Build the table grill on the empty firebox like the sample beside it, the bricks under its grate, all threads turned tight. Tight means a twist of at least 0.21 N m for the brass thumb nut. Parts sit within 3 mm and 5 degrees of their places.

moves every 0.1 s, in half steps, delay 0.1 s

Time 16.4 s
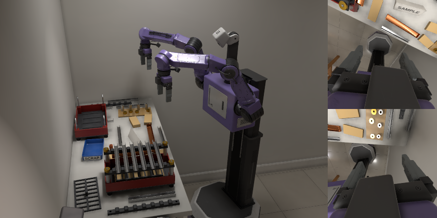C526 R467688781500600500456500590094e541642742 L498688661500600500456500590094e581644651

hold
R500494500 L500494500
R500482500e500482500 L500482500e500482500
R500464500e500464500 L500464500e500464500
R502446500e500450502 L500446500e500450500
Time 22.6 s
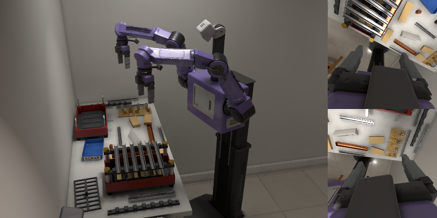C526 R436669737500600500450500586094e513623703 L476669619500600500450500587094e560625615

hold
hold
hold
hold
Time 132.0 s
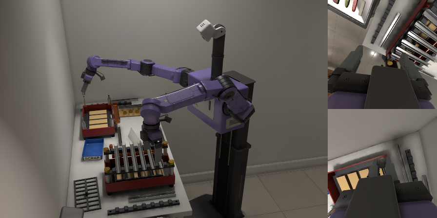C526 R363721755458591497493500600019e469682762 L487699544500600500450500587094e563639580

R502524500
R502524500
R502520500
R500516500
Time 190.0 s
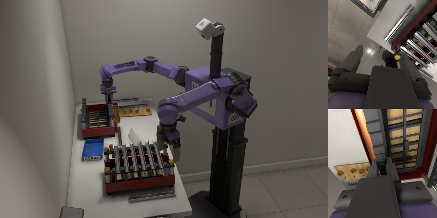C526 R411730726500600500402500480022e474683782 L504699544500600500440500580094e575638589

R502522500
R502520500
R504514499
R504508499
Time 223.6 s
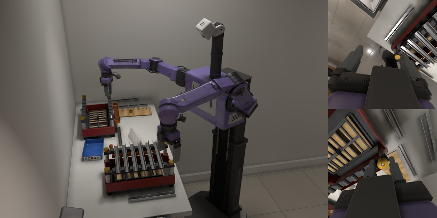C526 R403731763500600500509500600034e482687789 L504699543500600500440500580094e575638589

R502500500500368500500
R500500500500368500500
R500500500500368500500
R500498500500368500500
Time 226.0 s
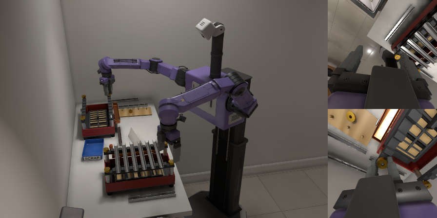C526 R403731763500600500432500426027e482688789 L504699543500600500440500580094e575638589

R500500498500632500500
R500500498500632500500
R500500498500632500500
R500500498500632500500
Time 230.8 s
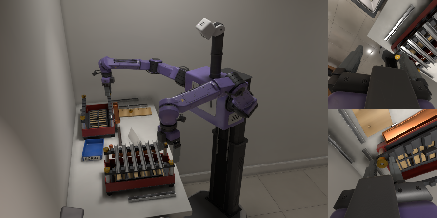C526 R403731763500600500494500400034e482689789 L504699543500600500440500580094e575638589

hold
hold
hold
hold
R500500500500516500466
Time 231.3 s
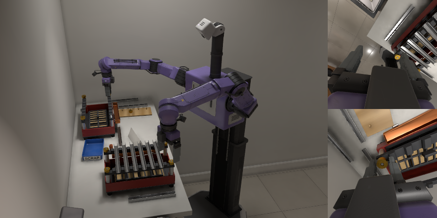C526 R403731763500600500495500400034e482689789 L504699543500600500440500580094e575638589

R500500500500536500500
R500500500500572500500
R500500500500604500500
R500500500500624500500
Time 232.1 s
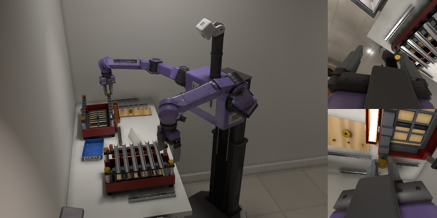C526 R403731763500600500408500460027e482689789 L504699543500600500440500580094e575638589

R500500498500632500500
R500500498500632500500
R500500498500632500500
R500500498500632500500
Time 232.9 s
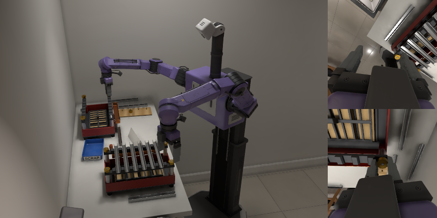C526 R403731763500600500468500595027e482689789 L504699543500600500440500580094e575638589

R500500500500632500500
R500500500500632500500
R500500500500632500500
R500500500500632500500
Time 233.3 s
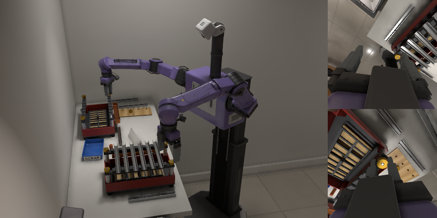C526 R403731763500600500549500587027e482689789 L504699543500600500440500580094e575638589

R500500500500632500500
R500500500500632500500
R500500500500624500500
R500500500500586500500
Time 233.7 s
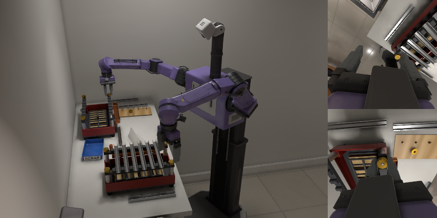C526 R403731763500600500597500523027e482689789 L504699543500600500440500580094e575638589

R500500500500542500500
hold
hold
hold
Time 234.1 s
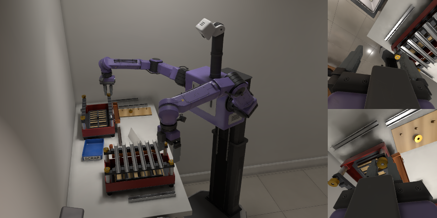C526 R403731763499600500600501495027e482689789 L504699543500600500440500580094e575638589

R500500500500484500510
R500500500500464500507
R500498500500428500500
R500498500500396500500
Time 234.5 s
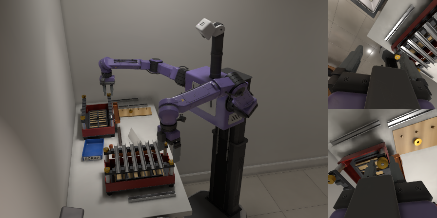C526 R403731763500600500600500509034e482689789 L504699543500600500440500580094e575638589

R500498500500376500500
R500500500502370500500
R500500500502368500500
R500500500500368500500
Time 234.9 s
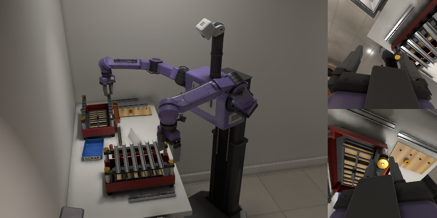C526 R403731763500600500566500575034e482689789 L504699543500600500440500580094e575638589

R500500500500368500500
R500500500500368500500
R502500500500368500500
R500498500500368500500
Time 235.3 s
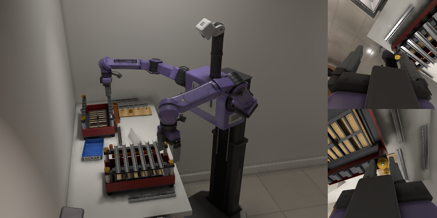C526 R403731763500600500489500599034e482689789 L504699543500600500440500580094e575638589

R500498500500368500500
R500500500500368500500
R500500500500368500500
R500500500500368500500
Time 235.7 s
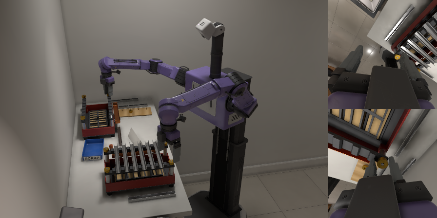C526 R403731763500600500419500558034e482689789 L504699543500600500440500580094e575638589

R500500500500368500500
R502500500500368500500
R502498500500368500500
R500498500500368502500
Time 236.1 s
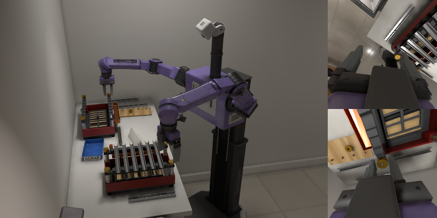C526 R403731763500600500402500479034e482689789 L504699543500600500440500580094e575638589

R500500500500368502500
R500500500500368500500
R500500500500368500500
R500500500500376500500
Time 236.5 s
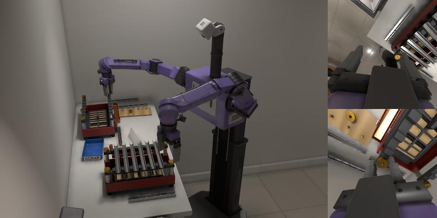C526 R403731763500600500449500414034e482690789 L504699543500600500440500580094e575638589

R500500500500416500500
R500498500500458500500
hold
hold
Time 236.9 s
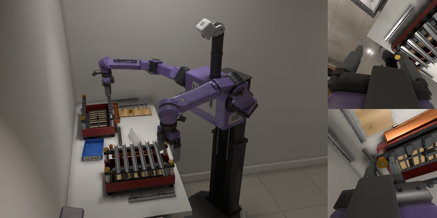C526 R403731763500600500496500400034e482690789 L504699543500600500440500580094e575638589

hold
R502500500500518500466
R502500500500538500500
R500500500500574500500
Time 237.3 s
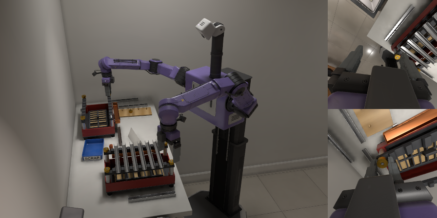C526 R403731763500600500490500400027e482690789 L504699543500600500440500580094e575638589

R500500500500604500500
R500500500500624500500
R500500500500630500500
R500500498500632500500
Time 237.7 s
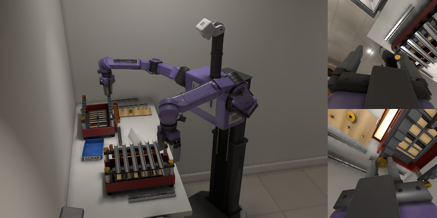C526 R403731763500600500432500426027e482690789 L504699543500600500440500580094e575638589

R500500498500632500500
R500500498500632500500
R500500498500632500500
R500500498500632500500
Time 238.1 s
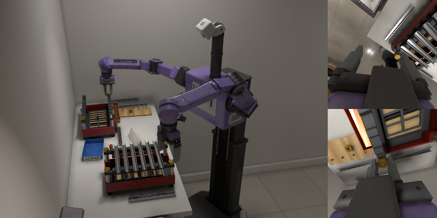C526 R403731763500600500400500500027e482690789 L504699544500600500440500580094e575638589

R500500498500632500500
R500500498500632500500
R500500498500632500500
R500500498500632500500
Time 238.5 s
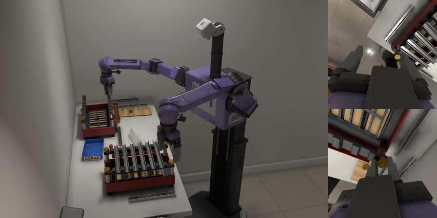C526 R403731763500600500433500574027e482690789 L504699544500600500440500580094e575638589

R500500498500632500500
R498500498500632500500
R498500498500632500500
R498500500500632502500
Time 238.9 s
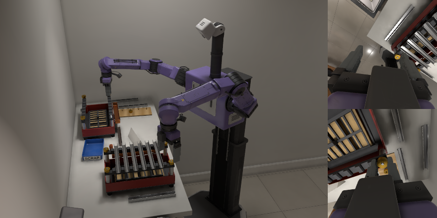C526 R403731763500600500509500600027e482689789 L504699544500600500440500580094e575638589

R500500500500632502500
R502500500500632500500
R502500498500632500500
R500500498500632500500
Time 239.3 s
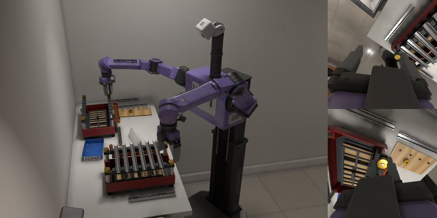C526 R403731763500600500580500560025e482689789 L504699544500600500440500580094e575638589

R500500498500624500500
R500500498500586500500
hold
hold
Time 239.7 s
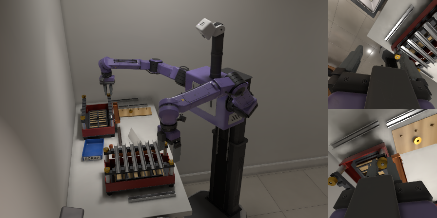C526 R403731763500600500600500497025e482689789 L504699544500600500440500580094e575638589

hold
R500500498500484500510
R500500498500464500509
R500500498500426500500
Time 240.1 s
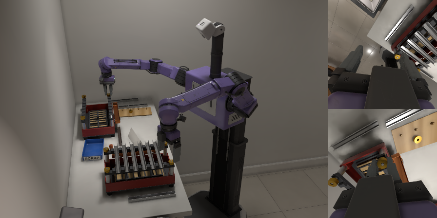C526 R403731763500600500600500500035e482689789 L504699544500600500440500580094e575638589

R500500500500394500500
R500500500500374500500
R500498502500368500500
R500498500500366500500
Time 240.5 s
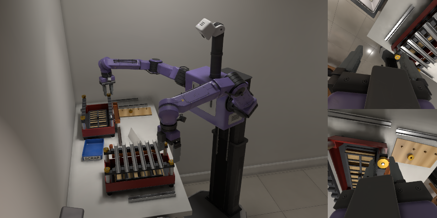C526 R403731763500600500580500561034e482689789 L504699543500600500440500580094e575638589

R500500500500366500500
R502500500500366500500
R502500500500366500500
R500498500500366500500
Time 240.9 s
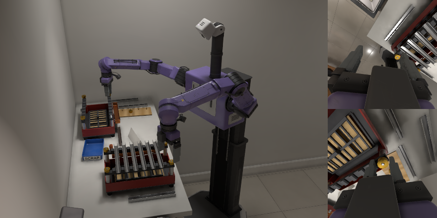C526 R403731763500600500507500600034e482690789 L504699543500600500440500580094e575638589

R500500500500368500500
R500500500500368500500
R500500500500366500500
R500500500500366500500
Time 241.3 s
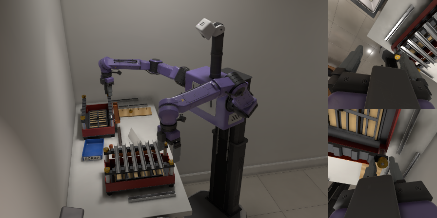C526 R403731763500600500431500572034e482690789 L504699543500600500440500580094e575638589

R500500500500366500500
R500498500500366500500
R500498500500366500500
R500498500500368500500
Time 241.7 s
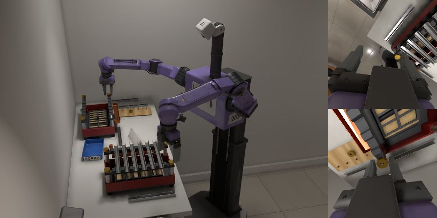C526 R403731763500600500400500496034e482690789 L504699543500600500440500580094e575638589

R502500500500376500500
R500500500500414500500
R500500500500456500500
hold
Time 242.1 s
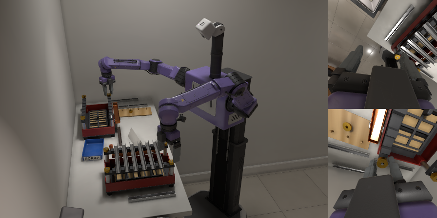C526 R403731763500600500425500434034e482690789 L504699543500600500440500580094e575638589

hold
hold
R502500500500518500466
R502500500500538500500
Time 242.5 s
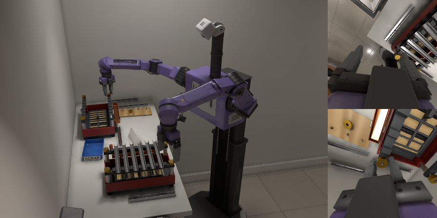C526 R403731763500600500426500433032e481690789 L504699543500600500440500580094e575638589

R500500500500574500500
R500500500500604500500
R500500500500626500500
R500500498500632500500
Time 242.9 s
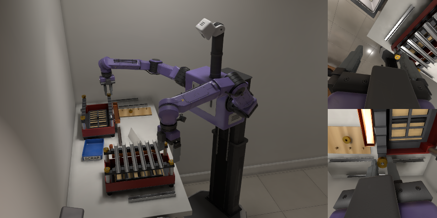C526 R403731763500600500403500475025e482690789 L504699543500600500440500580094e575638589

R500500498500634500500
R500500498500634500500
R500500498500634500500
R500500498500634500500
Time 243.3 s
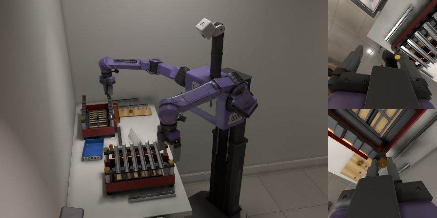C526 R403731763500600500417500556025e482690789 L504699544500600500440500580094e575638589

R500500500500634500500
R500500500500634500500
R500500500500634500500
R500500500500634500500
